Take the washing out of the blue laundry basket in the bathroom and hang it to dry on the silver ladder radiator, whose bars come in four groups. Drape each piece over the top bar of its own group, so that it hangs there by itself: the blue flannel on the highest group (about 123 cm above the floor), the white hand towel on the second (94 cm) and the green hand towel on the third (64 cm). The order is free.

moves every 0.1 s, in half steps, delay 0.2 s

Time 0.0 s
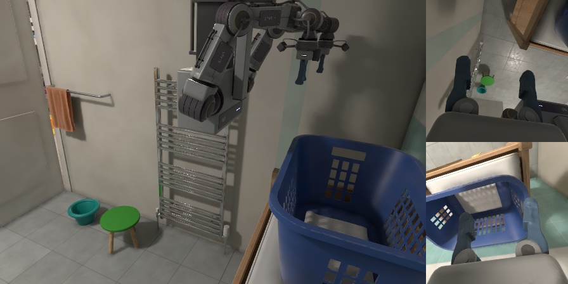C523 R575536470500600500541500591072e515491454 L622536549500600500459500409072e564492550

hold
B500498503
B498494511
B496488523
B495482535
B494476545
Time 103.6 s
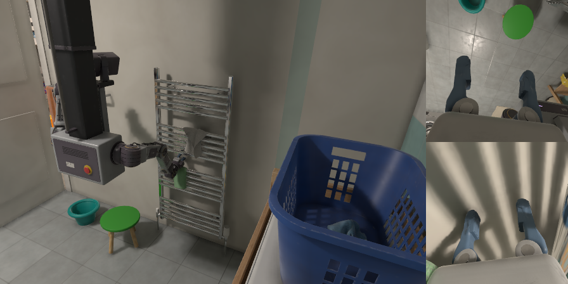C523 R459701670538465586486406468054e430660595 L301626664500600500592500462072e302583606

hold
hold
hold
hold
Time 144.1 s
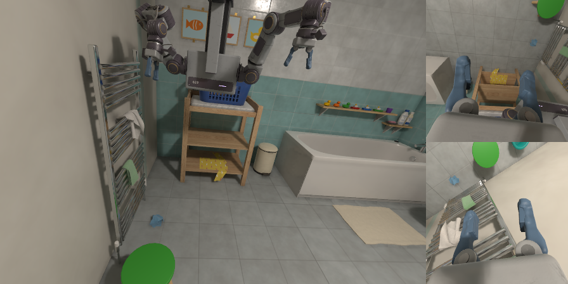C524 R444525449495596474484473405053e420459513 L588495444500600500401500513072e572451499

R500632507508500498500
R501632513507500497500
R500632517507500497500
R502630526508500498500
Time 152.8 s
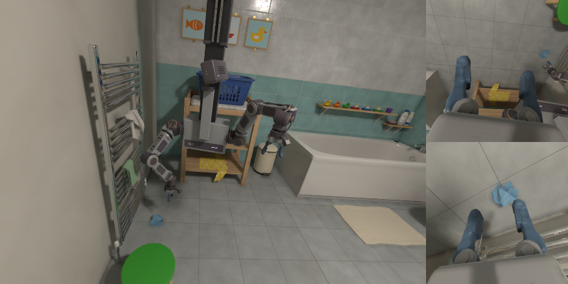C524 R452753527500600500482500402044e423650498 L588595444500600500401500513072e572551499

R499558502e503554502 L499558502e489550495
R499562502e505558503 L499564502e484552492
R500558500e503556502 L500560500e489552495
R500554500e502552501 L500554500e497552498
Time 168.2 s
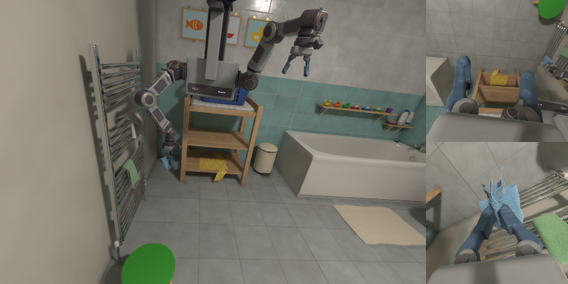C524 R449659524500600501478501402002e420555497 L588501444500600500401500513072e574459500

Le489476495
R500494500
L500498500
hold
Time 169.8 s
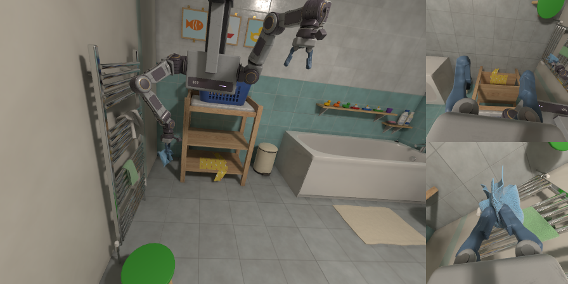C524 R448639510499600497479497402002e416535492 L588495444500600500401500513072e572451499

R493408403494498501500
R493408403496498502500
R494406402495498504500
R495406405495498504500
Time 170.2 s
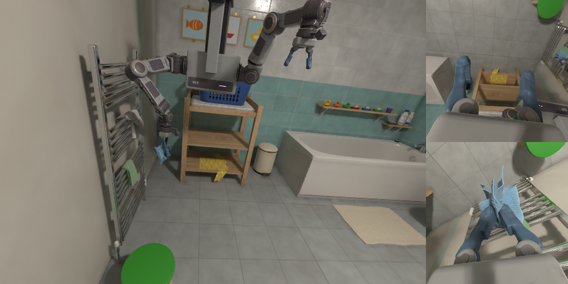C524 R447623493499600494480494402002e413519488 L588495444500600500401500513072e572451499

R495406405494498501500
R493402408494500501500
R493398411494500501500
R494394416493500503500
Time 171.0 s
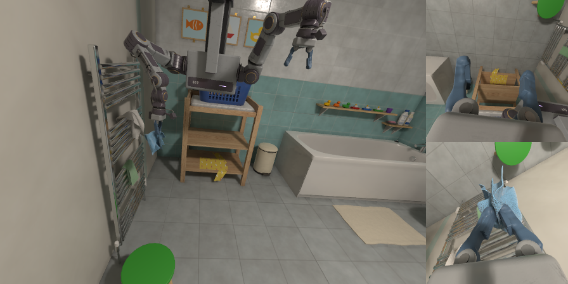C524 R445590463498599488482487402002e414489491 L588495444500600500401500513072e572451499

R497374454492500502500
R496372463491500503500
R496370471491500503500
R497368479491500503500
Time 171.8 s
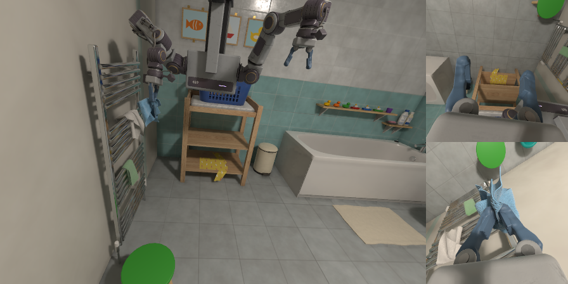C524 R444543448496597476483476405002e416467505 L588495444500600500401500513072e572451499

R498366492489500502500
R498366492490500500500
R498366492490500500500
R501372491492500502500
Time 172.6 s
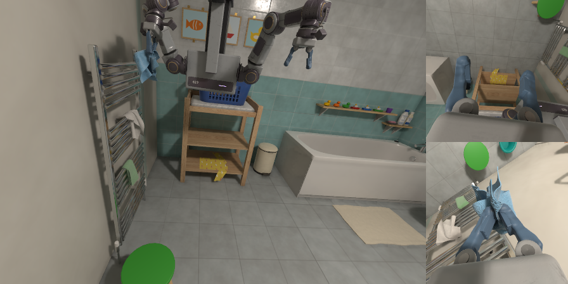C524 R443498445494593465484465408002e429452519 L588495444500600500401500513072e572451499

hold
hold
hold
hold
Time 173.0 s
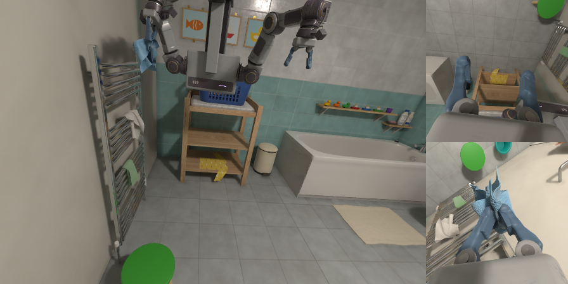C524 R443490445493593463484462409002e433451520 L588495444500600500401500513072e572451499

hold
B499500497
B497499492
B494498486
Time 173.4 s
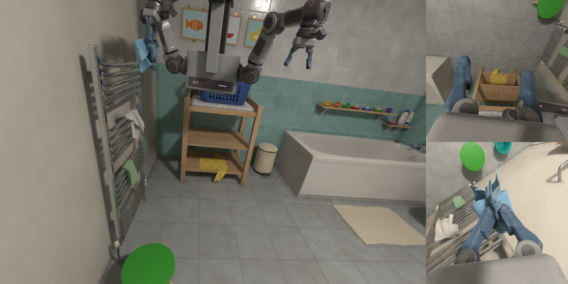C524 R443490445493593463484462409002e433450520 L588495444500600500401500513072e572451499

R499500502 B492498481
B490497475
B487496470
B485496465
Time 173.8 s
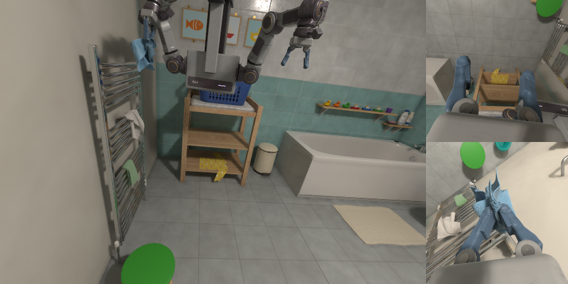C524 R439490449492593463480462409002e432451525 L584495443500600500401500517072e570451499

B483496460
B481495454
B478494449
B477494445
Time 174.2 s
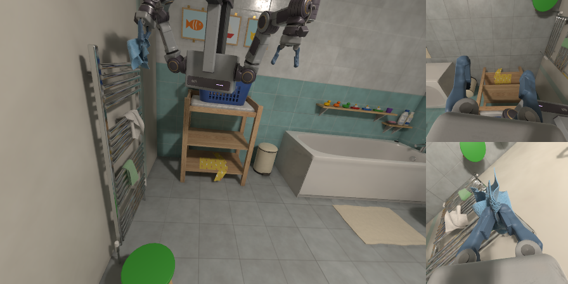C524 R429490463488593464471462412002e430451539 L573495442500600500404500527072e565451499

B475494441
B473494437
B471493433
B470493429
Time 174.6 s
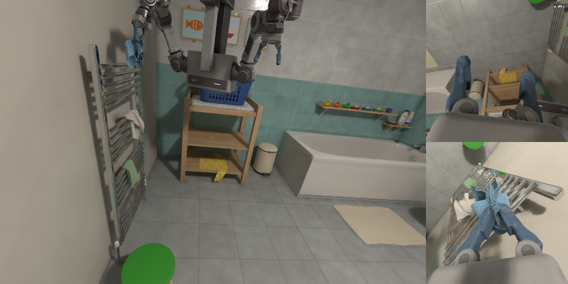C524 R417490487483593466457462418002e429451562 L554495443500600500409500542072e556451501

B469492426
B468492424
B467492421
B466493419
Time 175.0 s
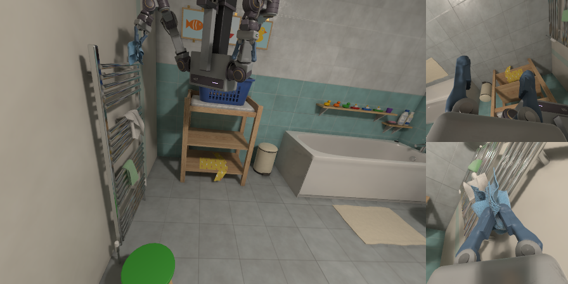C524 R406490521476593471441462429002e434451591 L531495449500600500420500560072e545451505

B464492417
B464492415
B464492414
B463492414
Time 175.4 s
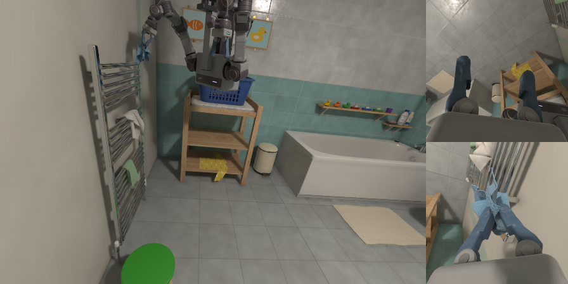C524 R403490556470593476427462443002e447451623 L510495459500600500435500576072e534451512

B463492413
B463492413
B463492414
B464491415
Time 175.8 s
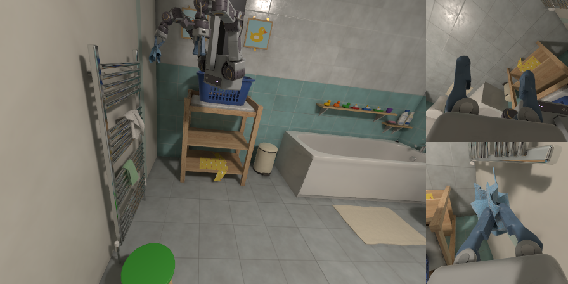C524 R411490604465593486414462466002e469451652 L486495481500600500459500591072e525451523

B464492415
B465492416
B465492419
B466492421
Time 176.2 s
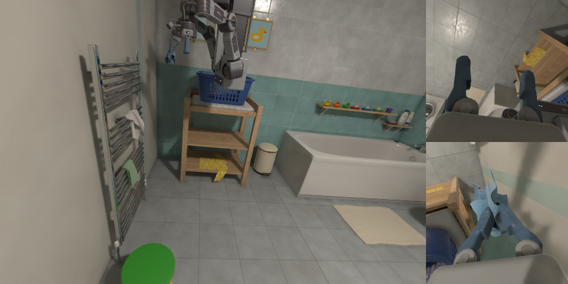C524 R428490643462593495408462489002e498451675 L470495505500600500484500599072e518451535

B468493423
B469493426
B470493430
B472493433
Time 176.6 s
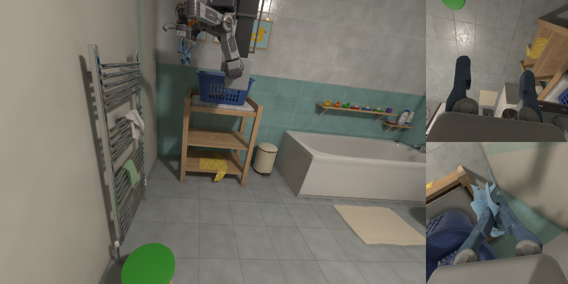C524 R454490674462593504408462511002e528451688 L461495530500600500508500600072e515451548

B473493437
B475494441
B477494445
B479495449
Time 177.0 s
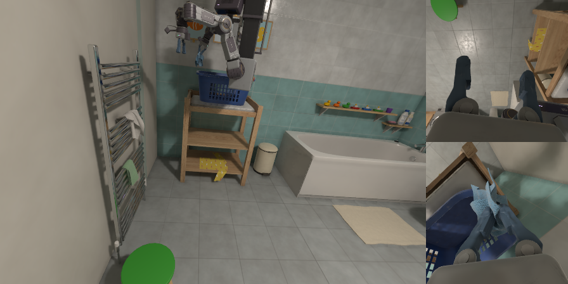C524 R481490695464593512412462530002e557451694 L458495552500600500528500596072e515451559

B481495454
B483495460
B485496465
B487496470
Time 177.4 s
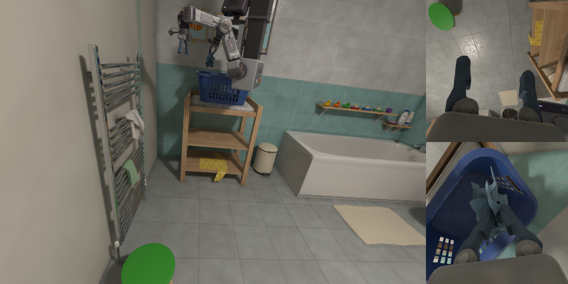C524 R504490707466593517418462543002e578451694 L459495569500600500543500590072e517451568

B490497475
B492498481
B494499486
B496499492
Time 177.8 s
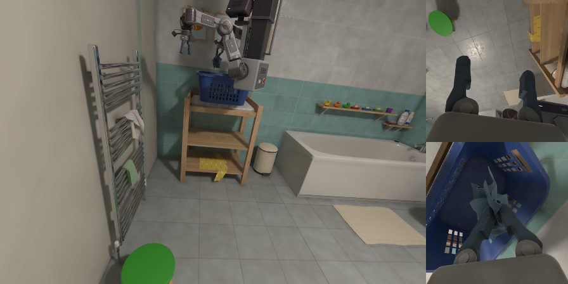C524 R518490712468593520422462550002e591451693 L461495580500600500551500586072e518451573

hold
hold
hold
hold
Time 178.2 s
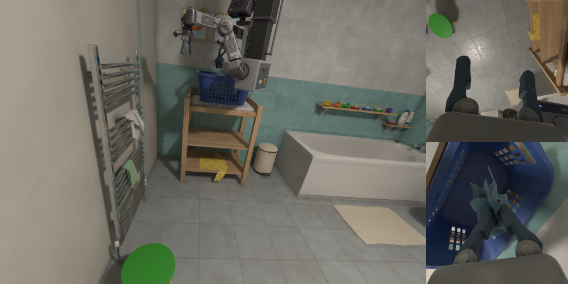C524 R523490714469593521424462552002e595450692 L462495582500600500553500585072e519451574

hold
hold
hold
R507508507498502499500
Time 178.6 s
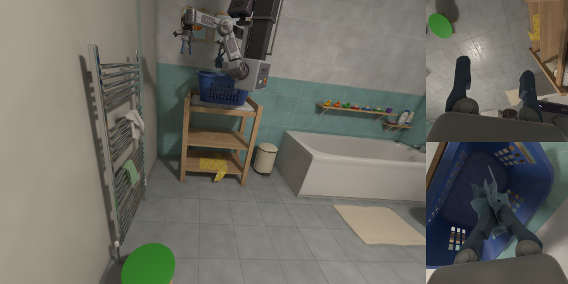C524 R523490714469593521424462552002e595450692 L462495582500600500553500585072e519451574

R516518518496506495500
R533538537491514492500
R549556553487520487500
R561572566485524483500e518516537
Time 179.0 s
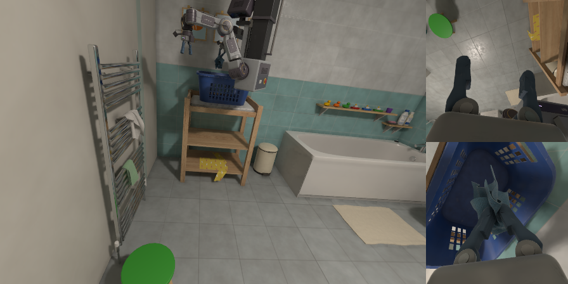C524 R524491715470593521424463554002e596451693 L462495582500600500553500585072e519451574

R569582573484526482500e516518537
R568592571484528482500
R564600563485528483500
R553610550487528487500
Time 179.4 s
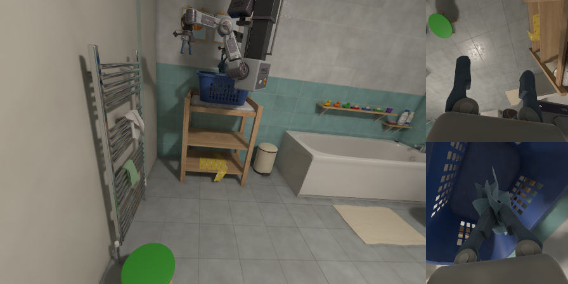C524 R533502725481597516429475566002e599454699 L462495582500600500553500585072e519451574

R543620539488528489500
R535626526490526493500
R528630519492526494500
R523630513493526495500
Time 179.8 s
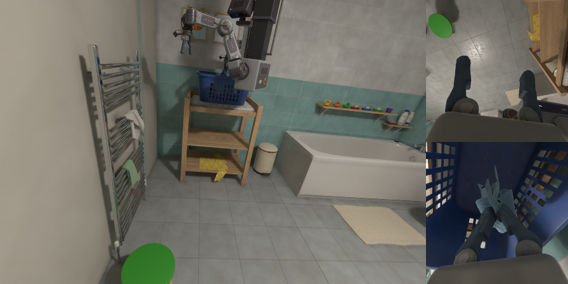C524 R543522735492599509440488579002e601460709 L462495582500600500553500585072e519451574

R521632512493526495500
R521632512492526497500
R521630512492524497500
R517624511494522498500
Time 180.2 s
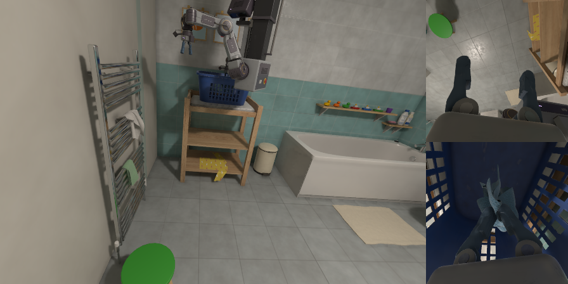C524 R548545738497600505453494588002e601470718 L462495582500600500553500585072e519451574

R507616507494520498500
R490598500497516498500
R473578496498510499500
R458558491
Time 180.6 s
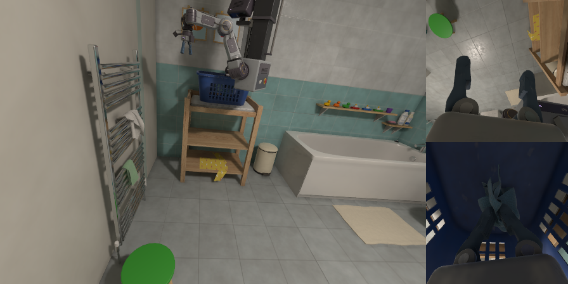C524 R551565740499600501464498593002e598481725 L462495582500600500553500585072e519451574

R449548487
R445544484
R444544483
R444542483
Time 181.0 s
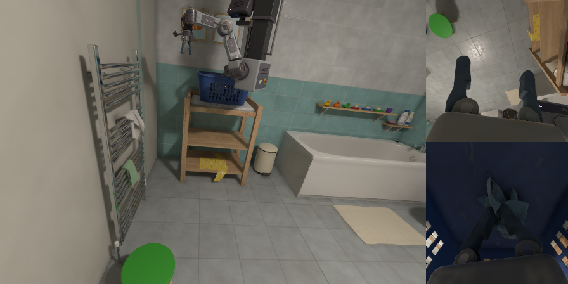C524 R545580739501600500470500595002e588488725 L462495582500600500553500585072e519451574

R444542483
R451536486
R462528489501502503534
R477516494
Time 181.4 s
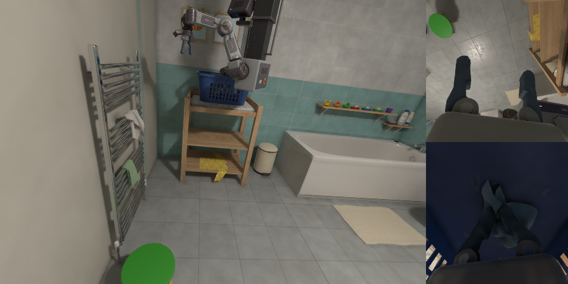C524 R536588736501600500470500595002e578494723 L462495582500600500553500585072e519451574

R489506498
R496500499500500500500
hold
R500500500
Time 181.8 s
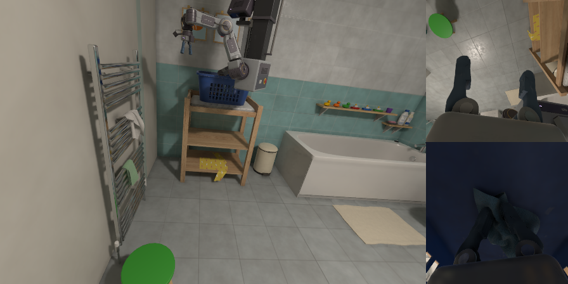C524 R531592735500600500471500596016e573497722 L462495582500600500553500585072e519451574

hold
hold
R500498500
R500490500
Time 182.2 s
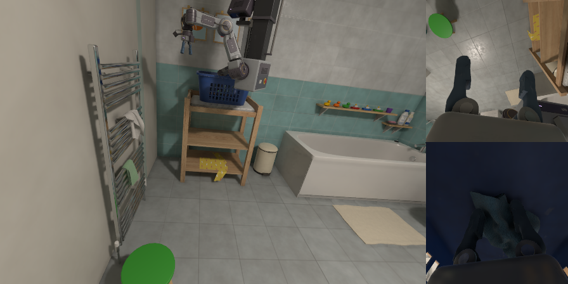C524 R530591735500600500470500596036e573497721 L462495582500600500553500585072e519451574

R500480500
R500464500
R497452501
R489442498
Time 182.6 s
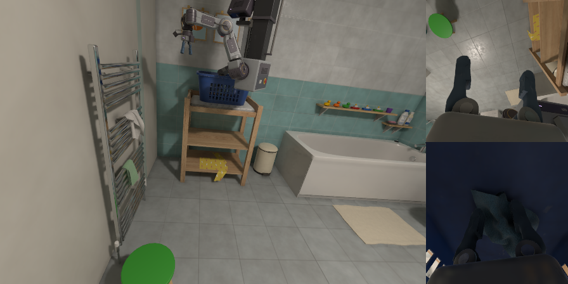C524 R530589735500600500470500596036e574496721 L462495582500600500553500585072e519451574

R481440496
R468444490
R459450489
R462464489
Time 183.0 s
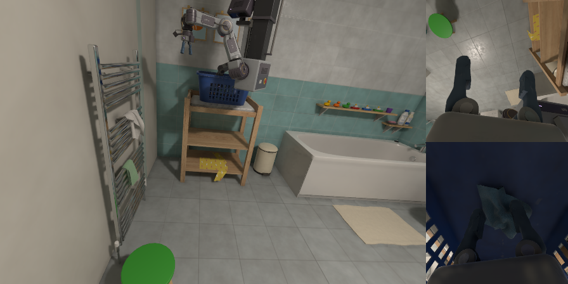C524 R528579734500600500470500596036e575491720 L462495582500600500553500585072e519451574

R471474493
R483488496
R492494497
hold
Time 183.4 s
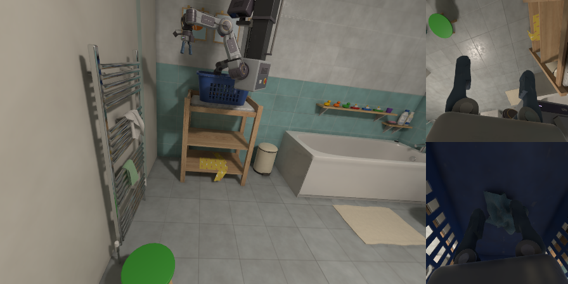C524 R522573733500600500471500596036e571488717 L462495582500600500553500585072e519451574

hold
hold
R502510497500490500506
R506520492500480500500
R510532485500468500500
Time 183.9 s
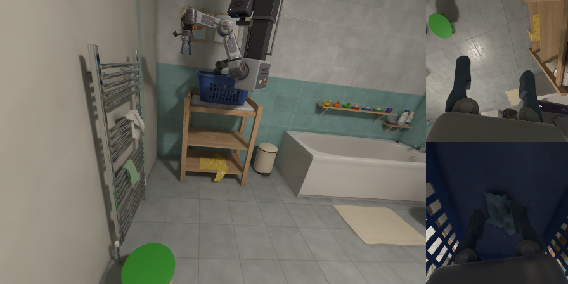C524 R522573732500600500470500596036e570488716 L462495582500600500553500585072e519451574

R512538482500462500500
R514542480500458500500
R515544479500458500500
R511538481500462500500
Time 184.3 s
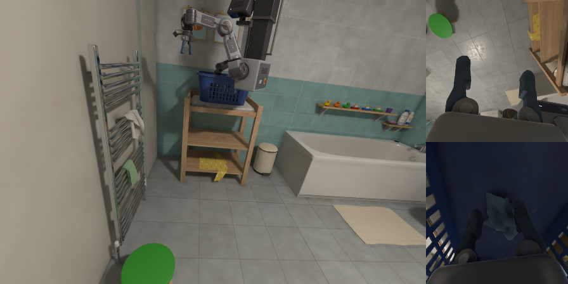C524 R523577730500600500455500589042e570489717 L462495582500600500553500585072e519451574

R508530484500468500500
R506518492
hold
hold
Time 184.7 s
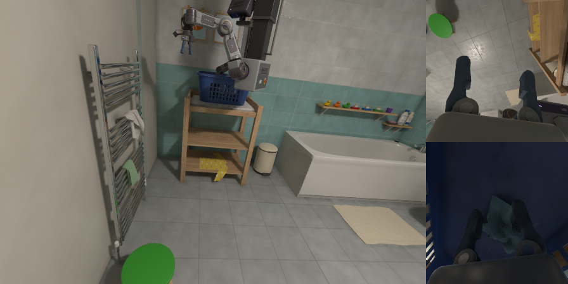C524 R525584727500600500436500576042e570491717 L462495582500600500553500585072e519451574

hold
R507508505499498502492
R512516511
R517526514500496500500
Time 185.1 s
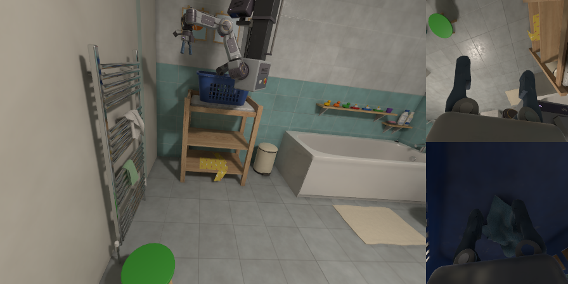C524 R525585726500600500433500574042e570491717 L462495582500600500553500585072e519451574

R515530513
R510530510
R507530505
R502526501
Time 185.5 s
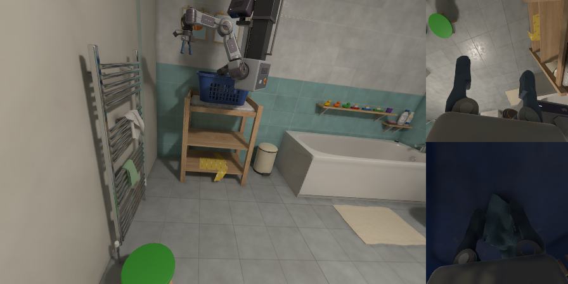C524 R528590729500600500431500573034e570493718 L462495582500600500553500585072e519451574

R500524500
hold
hold
hold
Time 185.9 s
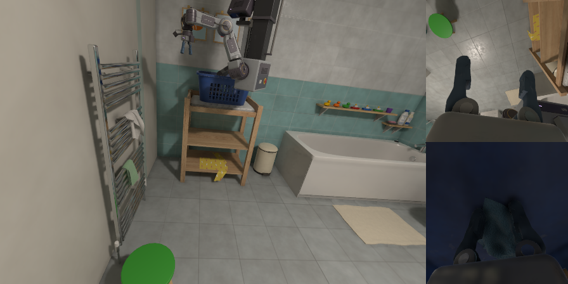C524 R529594729500600500431500573034e570496719 L462495582500600500553500585072e519451574

R501502498500500500490
R501502498500500500490
R501502498500500500490
R500502500500500500490
R500502500500500500490
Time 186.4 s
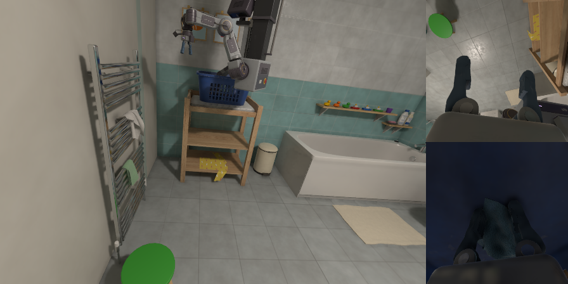C524 R529595729500600500431500573033e569497719 L462495582500600500553500585072e519451574

R498502499500500500490
R498502499500500500491
R500500500500500500494
R500500500500500500495
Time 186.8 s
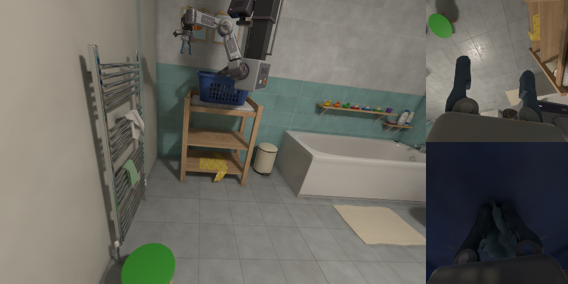C524 R529595729500600500431500573013e569497719 L462495582500600500553500585072e519451574

hold
hold
hold
hold
